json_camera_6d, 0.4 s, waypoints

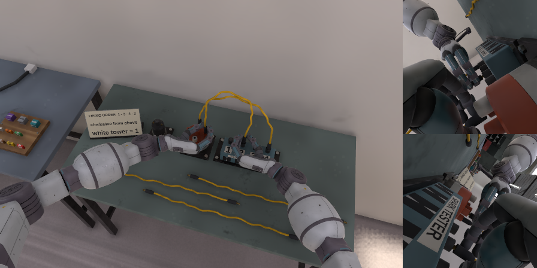R 174 20 1216, -15 -82 56, -99 13 -7, 16, tips 21 40 153, 33 76 154, 9 76 154. L 12 -21 1226, 63 -65 42, -77 -52 36, 16, tips 21 -40 153, 34 -76 154, 9 -76 154. Camera 1149, -2 -56 -83
{"right": {"position": [0.174, 0.020, 1.216], "rotation": [0.017, 0.561, 0.828, -0.989, 0.130, -0.068], "gripper": 0.016, "thumb": [0.021, 0.040, 0.153], "index": [0.033, 0.076, 0.154], "middle": [0.009, 0.076, 0.154]}, "left": {"position": [0.012, -0.021, 1.226], "rotation": [0.017, 0.554, 0.832, -0.774, -0.520, 0.361], "gripper": 0.016, "thumb": [0.021, -0.040, 0.153], "index": [0.034, -0.076, 0.154], "middle": [0.009, -0.076, 0.154]}}

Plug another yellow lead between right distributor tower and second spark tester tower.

{"right": {"position": [0.174, 0.022, 1.218], "rotation": [0.016, 0.562, 0.827, -0.989, 0.129, -0.068], "gripper": 0.016, "thumb": [0.021, 0.041, 0.153], "index": [0.033, 0.076, 0.154], "middle": [0.009, 0.076, 0.154]}, "left": {"position": [0.013, -0.019, 1.227], "rotation": [0.017, 0.559, 0.829, -0.775, -0.516, 0.364], "gripper": 0.015, "thumb": [0.021, -0.040, 0.153], "index": [0.034, -0.076, 0.154], "middle": [0.009, -0.075, 0.154]}}
